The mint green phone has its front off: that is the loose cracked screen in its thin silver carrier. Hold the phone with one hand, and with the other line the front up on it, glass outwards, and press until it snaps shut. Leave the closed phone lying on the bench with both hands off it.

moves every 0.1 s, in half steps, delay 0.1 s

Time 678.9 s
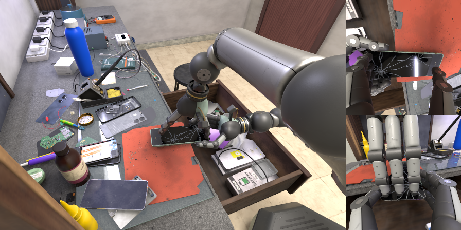C545 R521630352402509482482500598073t500455645i523538647m500546647r477538646e668628374 L509623349485599498403485484126t500575645i523426646m500426646r477426646e540533280

L502500499500498500500
L502500499500496500500
Li500501501r500500501
hold
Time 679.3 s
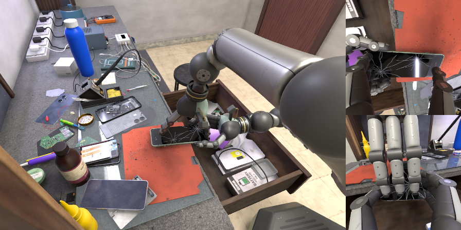C545 R521630352402509482482500598073t500455645i523538647m500546647r477538646e668628374 L509623349485599499403485482126t500575645i523426646m500426646r477426646e540534280

hold
L504498499
L508498499
L511500500
L513500501
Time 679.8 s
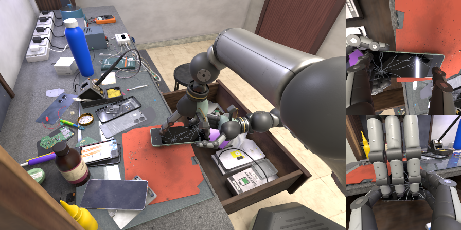C545 R521630352402509482482500598073t500455645i523538647m500546647r477538646e668628374 L510623349485599499403485482126t500575645i523427647m500426646r477426647e540534279

L515500501i500499499
L517498500499500503500
L515498501
L515500501i500499499
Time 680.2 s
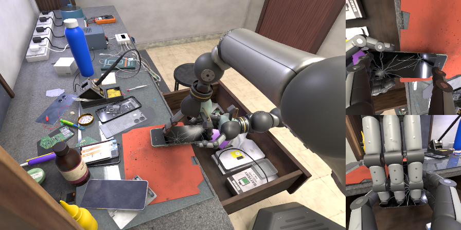C545 R521630352402509482482500598073t500455645i523538647m500546647r477538646e668628374 L513623350485599498403484482126t500575645i523427647m500426646r477426647e540533280

L511500500500500500500i500499499
L508498499
Li500499500
Lr500500499
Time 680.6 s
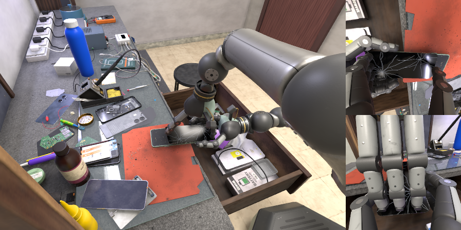C545 R521630352402509482482500598073t500455645i523538647m500546647r477538646e668628374 L515623350484599498403484482126t500575645i523426646m500426646r477426647e540533280

L502498499
hold
hold
L502496499
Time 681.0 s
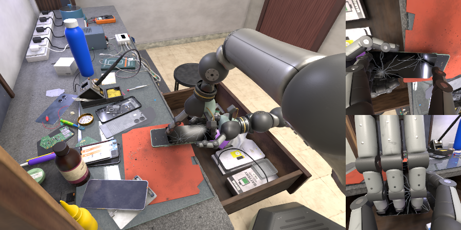C545 R521630352402509482482500598073t500455645i523538647m500546647r477538646e668628374 L515623350484599498403484482126t500575645i523426646m500426646r477426646e540533280

L502494499
L501494497500502500500i500501500
L501494497i500501501
L502494499
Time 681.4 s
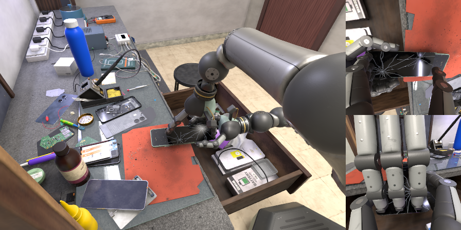C545 R521630352402509482482500598073t500455645i523538647m500546647r477538646e668628374 L515623350485599498403484483126t500575645i523426646m500426646r477426646e540533280

L502492499
L501486497
L499476496
L490466495
